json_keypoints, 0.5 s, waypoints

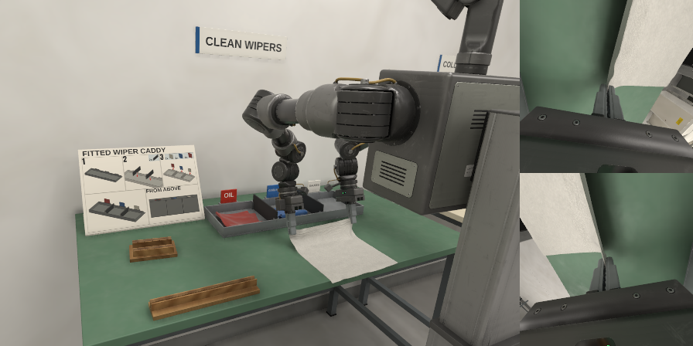R 488 -131 50, -36 -1 -93, 93 4 -36, 2. L 475 139 50, -36 -2 -93, -93 -4 36, 2. Base. Camera -481 738 583, 86 -42 -28, -42 -91 6
{"right": {"points": [531.7, -130.0, 162.1, 478.2, -131.7, 54.1, 498.6, -130.8, 46.2]}, "left": {"points": [518.7, 140.8, 162.0, 465.2, 138.4, 54.1, 485.6, 139.2, 46.1]}, "base": [0.0, 0.0, 0.000]}

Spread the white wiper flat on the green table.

{"right": {"points": [582.9, -127.5, 129.0, 528.0, -129.3, 20.8, 562.0, -127.8, 9.5]}, "left": {"points": [569.0, 141.5, 131.0, 515.8, 139.7, 21.9, 550.0, 141.1, 11.1]}}
